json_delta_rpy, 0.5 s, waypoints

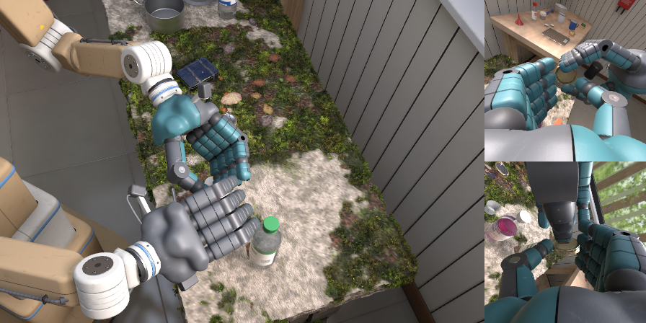R 632 139 309, 32 88 -34, 54 12 83, 45, tips 0 -37 180, 43 34 184, 14 34 184, -14 34 184, -43 34 184. L 592 175 324, 82 -44 -36, -32 -88 34, 38, tips 0 34 180, 43 -30 184, 14 -30 184, -14 -30 184, -43 -30 184. Camera 781 -204 1094, -19 49 -85, 89 45 7

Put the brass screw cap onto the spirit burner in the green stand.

{"right": {"position": {"x": -0.3, "y": 0.1, "z": 0.0}, "rotation": {"roll": -1.7, "pitch": -4.2, "yaw": 1.6}, "grip": 0.20, "thumb": {"thumb_x": 0.0, "thumb_y": 10.3, "thumb_z": -2.3}, "index": {"index_x": 0.0, "index_y": -4.8, "index_z": -0.9}, "middle": {"middle_x": 0.0, "middle_y": -4.8, "middle_z": -0.9}, "ring": {"ring_x": 0.0, "ring_y": -4.8, "ring_z": -0.9}, "little": {"little_x": 0.0, "little_y": -4.8, "little_z": -0.8}}, "left": {"position": {"x": 7.7, "y": -3.7, "z": -3.4}, "rotation": {"roll": 0.1, "pitch": 0.0, "yaw": 0.2}, "thumb": {"thumb_x": 0.0, "thumb_y": -0.5, "thumb_z": 0.1}, "index": {"index_x": 0.0, "index_y": -0.1, "index_z": -0.1}, "middle": {"middle_x": 0.0, "middle_y": -0.2, "middle_z": 0.0}, "ring": {"ring_x": 0.0, "ring_y": -0.1, "ring_z": -0.1}, "little": {"little_x": 0.0, "little_y": -0.1, "little_z": -0.1}}}
